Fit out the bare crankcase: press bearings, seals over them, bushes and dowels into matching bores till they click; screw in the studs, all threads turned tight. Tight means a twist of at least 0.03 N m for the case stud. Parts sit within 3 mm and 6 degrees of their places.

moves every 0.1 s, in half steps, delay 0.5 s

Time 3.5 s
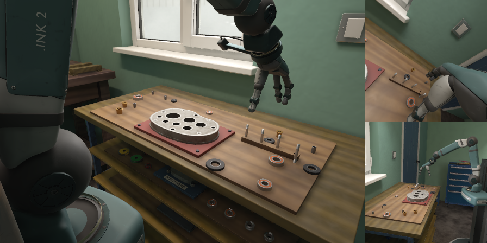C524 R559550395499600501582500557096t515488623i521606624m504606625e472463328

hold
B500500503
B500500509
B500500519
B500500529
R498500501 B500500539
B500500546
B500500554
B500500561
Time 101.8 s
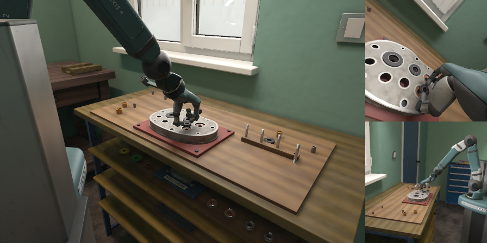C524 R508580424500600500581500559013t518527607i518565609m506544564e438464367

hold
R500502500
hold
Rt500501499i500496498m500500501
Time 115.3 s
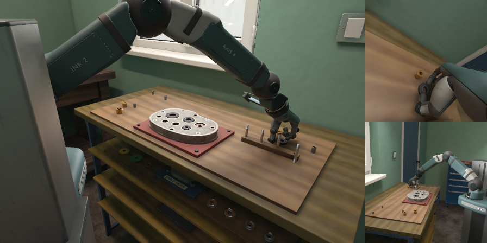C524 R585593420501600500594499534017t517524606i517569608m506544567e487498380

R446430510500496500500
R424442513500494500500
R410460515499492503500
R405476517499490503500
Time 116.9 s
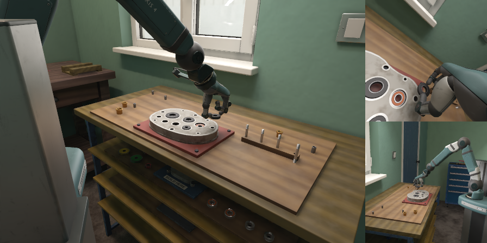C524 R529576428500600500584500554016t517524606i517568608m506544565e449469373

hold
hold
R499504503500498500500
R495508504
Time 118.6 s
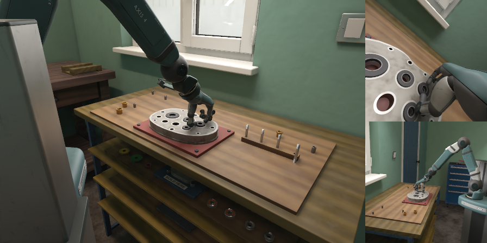C524 R520583431500600500581500558017t517524606i517569608m506545564e448468374

Rt500498500i500503500m500500501
Rm500499505
R500498500m500499507
R500494500m500499507
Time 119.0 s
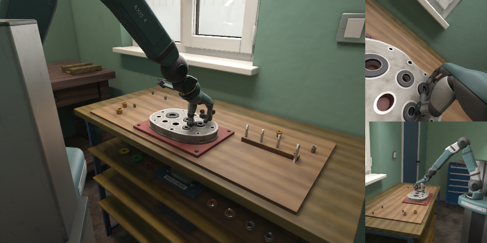C524 R520583431500600500581500558017t517525606i517569608m506545564e448468374

R501486497t499500500m500500505
R503482497m500500503
R504488499500502500500m500500502
R502496499
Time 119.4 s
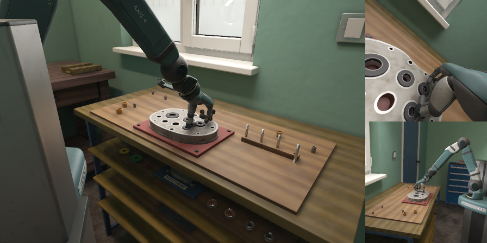C524 R520584431500600500581500558022t517521607i517572608m506544565e448468375

hold
hold
R497506503500498500500t501505500i500495500
R496510506
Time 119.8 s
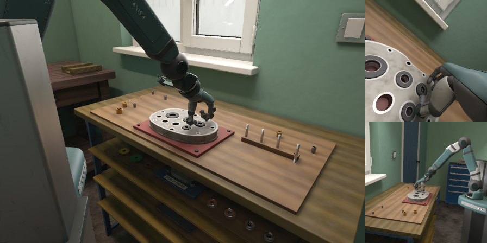C524 R520581430500600500581500558021t517521607i517572608m506543573e446468373

R497510503i500495500
R498510501i500495500
R500512500t500501500
R500516500t499497500i500499500
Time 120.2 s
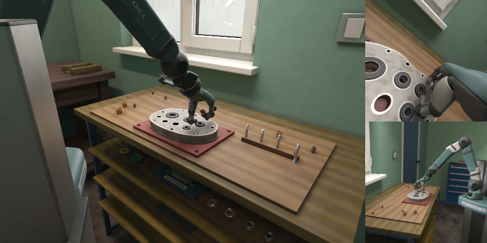C524 R520581430500600500582500558021t516521607i517572608m506543574e446468373

R497522497t500501499i501497499m500500499
R494528496t500505498i501494498m500500497
R492532496t500507499i501492498
R494536496m500500497
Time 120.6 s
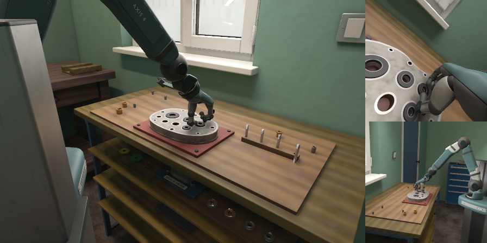C524 R519583431500600500581500558013t517526607i517566608m506543574e447468374

Rt501504501m500500497
R495534497i500495501m500500497
hold
Ri501494501m500500497
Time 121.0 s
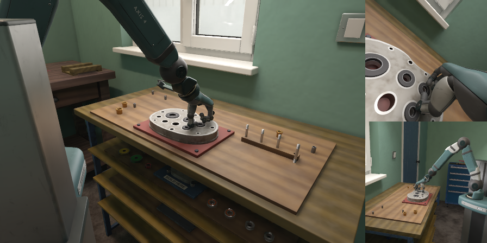C524 R519584431501600501581498558010t517528604i518563604m506543572e448468375

R497532497t501501502
R497522499t501498503i500498502m500500499
R497510499t500493505i499505503m500500505
R497498499t500490504i498510504m500500506
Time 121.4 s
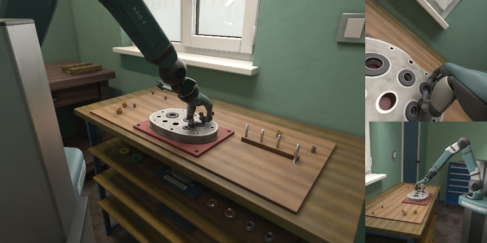C524 R519584431501600502581498558006t517532602i518562604m506543568e449469375

R500488500t500490504i498512504m500500506
R502482499t500489504i498510503m500501504
R498478501t500496501i499504501
R482478510500496500500i500501500
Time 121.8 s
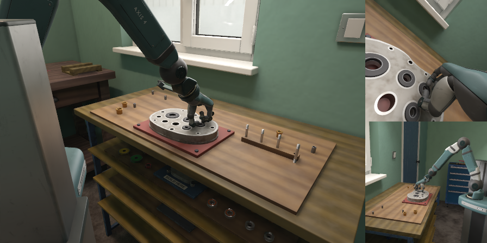C524 R520584431501600501582499558003t517533603i519560604m506543566e448469375

R463480523500490500500i500499500m500500501
R441486539500484500500
R422490549500478500500t500501499
R411494555500476500500
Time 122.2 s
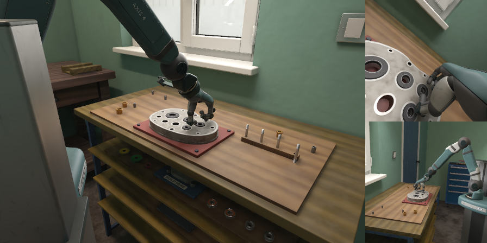C524 R519581431500600500581500558021t517522608i516572608m506544573e447468374

R406496559501474502500
R405498561501474502500
R405500561501474502500
R403504562501474502500
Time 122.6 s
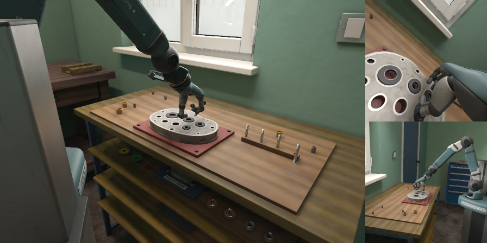C524 R510578437500600500576500565021t517522607i517572608m506544574e442466372

R401504563501472502500
R401506563501472502500
R403508562501474502500
R402510560503474501500
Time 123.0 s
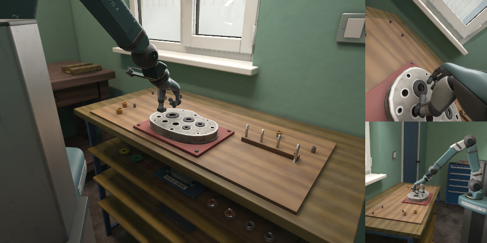C524 R491577448500600500562500579020t517523606i517572608m506544575e435465372

R402510560503474501500
R404514560501476502500
R409518556501478502500
R424520544501482502500
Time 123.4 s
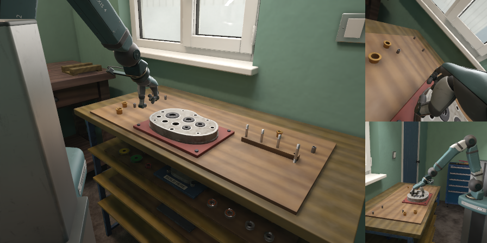C524 R471578461500600499544500590020t517523606i517572608m506544575e432465375

R440520535500486500500
R461520523500490500500
R479518511
R489510504
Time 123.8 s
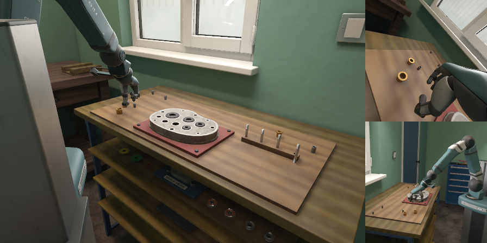C524 R451580473500600500527500596020t517523606i517572608m506544575e430466382

hold
hold
hold
R496508501
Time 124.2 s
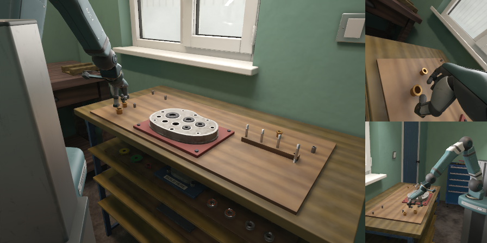C524 R441585479500600499518501598020t517523606i517572608m506544575e428469389

R494514502500498500500
R496518501
R497516499
R499512498
R500508500
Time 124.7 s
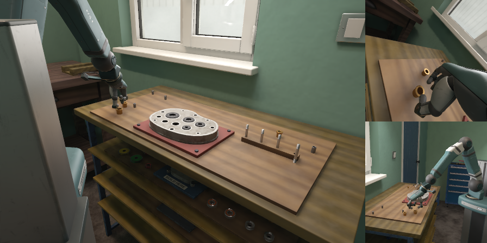C524 R440585479500600500518500598020t517523606i517572608m506544575e428469390

hold
hold
R500500500
hold
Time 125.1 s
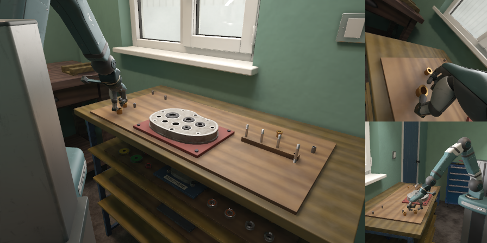C524 R439589479500600500517500599020t517523606i517572608m506544575e428471392

Rt500504500i501494499
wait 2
Rt500502500i500495500
Rt500502500i500495500
Rt500497500i500500501
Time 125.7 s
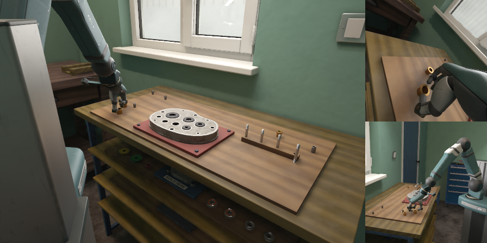C524 R439590480500600500517500599020t517523606i517572608m506544575e428471393

Rt500500499i500499499m500500499
Rt500503498i500497498m500500497
Rt500507498i501493497
Rm500500497
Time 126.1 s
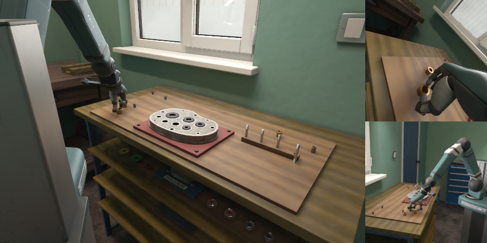C524 R439590480500600500517500599014t517526607i517566608m506544575e428471393

Rm500500497
R500498500m500500497
R500494500m500500497
R500490500m500500497
R502484499
